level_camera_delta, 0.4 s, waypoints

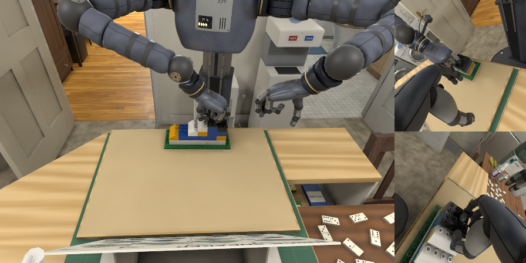R 60 519 659, -1 100 0, 100 1 0, 12, tips 18 28 107, 18 63 108, 6 45 62, -10 43 56, -22 42 51. L 232 428 573, 0 100 0, 84 0 -54, 72, tips 15 -3 124, 24 -90 125, 6 -90 125, -10 -40 66, -21 -39 59. Base. Camera 618, 1 65 76, 100 -2 0

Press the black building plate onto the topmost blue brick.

R497497500500501500512t498491500i499511500m500499503r500498503l500500502 L500500500500500500499t500500500i500499500m500500500r500500500l500500499 B500500500
